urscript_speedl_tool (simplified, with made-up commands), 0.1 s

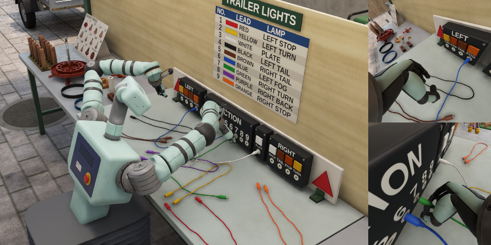R 226 1071 1697, 27 81 52, 51 34 -79, 3, tips 16 27 90, 15 47 91, 6 38 52. L -95 927 1864, 44 90 -7, 38 -26 -89, 12, tips 15 -22 90, 14 -57 91, 5 -37 62. Base. Camera 1918, 0 50 87, 100 0 0

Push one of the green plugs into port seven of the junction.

right: speedl(in_tool([0.011, -0.001, 0.000, 0.00, 0.00, 0.00]), a=5)
right: rq_move(255)
right: set_thumb([0.000, 0.000, 0.000])
right: set_index([0.000, 0.000, 0.000])
right: set_middle([0.000, 0.000, 0.000])
left: speedl(in_tool([0.000, 0.000, 0.000, 0.00, 0.00, 0.00]), a=5)
left: rq_move(218)
left: set_thumb([0.000, 0.000, 0.000])
left: set_index([0.000, 0.000, 0.000])
left: set_middle([0.000, 0.000, 0.000])
set_base([0.000, 0.000, 0.00])
